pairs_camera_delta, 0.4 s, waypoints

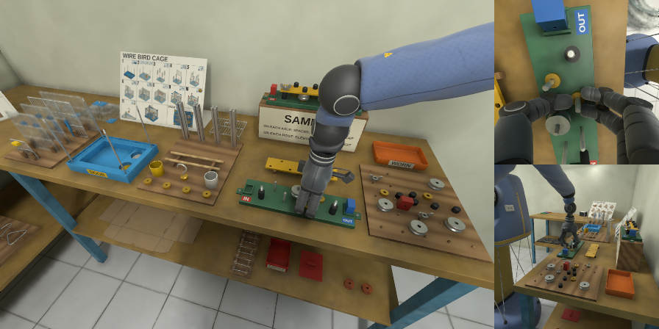R 179 119 658, 0 75 67, -43 60 -67, 10, tips 0 -18 158, 15 16 160, -15 15 160. Camera 543, 0 -74 -67

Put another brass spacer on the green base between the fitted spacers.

position x=+0 y=-9 z=-7 grip=+10 thumb thumb_x=+0 thumb_y=-6 thumb_z=+0 index index_x=+0 index_y=+6 index_z=+0 middle middle_x=+0 middle_y=+7 middle_z=+0
